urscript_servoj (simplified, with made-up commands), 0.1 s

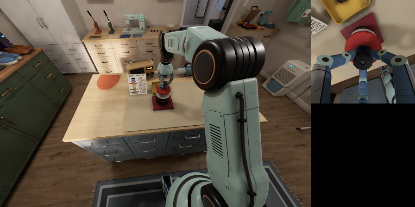R joints -9 31 72 -1 71 157, 571 89 218, 0 0 -100, -85 -53 0, 34, tips 0 -25 146, 21 12 146, -22 12 146. Torso joints 300. Base. Head -6 51. Camera 46 202 667, 62 -7 -78, -11 -99 0
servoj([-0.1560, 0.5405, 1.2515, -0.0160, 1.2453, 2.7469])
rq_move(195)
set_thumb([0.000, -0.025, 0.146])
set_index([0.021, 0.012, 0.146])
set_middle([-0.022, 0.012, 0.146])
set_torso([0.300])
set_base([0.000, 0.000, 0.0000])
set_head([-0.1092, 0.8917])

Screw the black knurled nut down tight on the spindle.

servoj([-0.1591, 0.5423, 1.2472, -0.0211, 1.2501, 2.9436])
rq_move(221)
set_thumb([0.000, -0.016, 0.142])
set_index([0.008, 0.006, 0.140])
set_middle([-0.009, 0.004, 0.141])
